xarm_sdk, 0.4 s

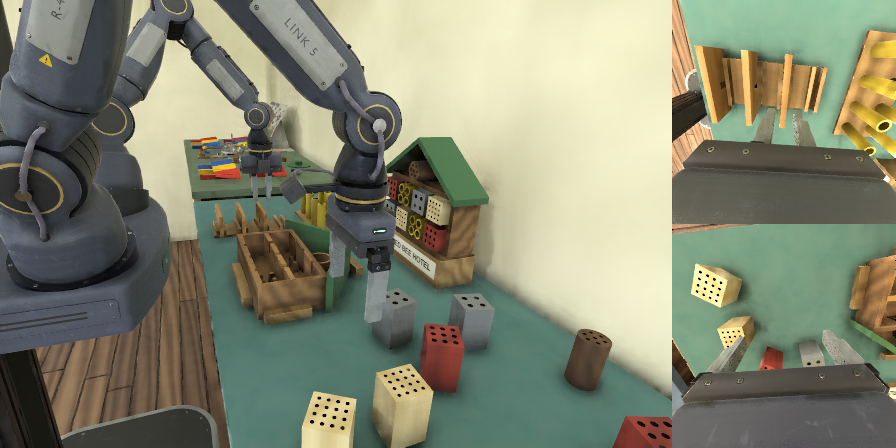R 422 -346 937, 0 0 -100, -1 100 0, 110. L 418 285 886, 0 0 -100, 100 1 0, 25. Base. Camera 223 -758 1201, 36 87 -35, 93 -36 4
right.set_servo_cartesian([422.5, -346.0, 936.8, 179.7, -0.2, -179.4])
right.set_gripper_position(850)
left.set_servo_cartesian([417.8, 284.9, 885.9, 179.7, -0.1, 90.5])
left.set_gripper_position(197)
base.move(0.0, 0.0, 0.0)

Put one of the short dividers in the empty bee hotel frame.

right.set_servo_cartesian([422.4, -345.9, 936.9, 179.7, -0.1, -179.4])
left.set_servo_cartesian([418.1, 283.7, 853.7, 179.8, -0.1, 90.6])
